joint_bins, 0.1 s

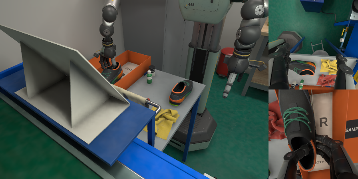R joints 105 35 -127 77 -65 14 -135, 626 -324 156, 4 -7 -100, -5 -100 7, 3, tips 0 -9 142, 23 12 145, 0 12 145, -23 11 145. L joints 119 49 -129 105 -69 14 -37, 521 313 215, 0 -1 -100, 100 1 0, 126, tips 0 76 145, 23 -74 147, 0 -74 147, -23 -74 147. Torso joints 845. Base. Camera 1274 372 711, -62 -49 -61, -59 80 -5

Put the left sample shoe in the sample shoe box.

125 128 128 127 130 127 128 0 128 128 128 128 128 128 128 128 128 128 128 128 128 128 128 128 128 128 128 255 128 128 128 128 128 128 128 128 128 128 128 128 128 128 128 128
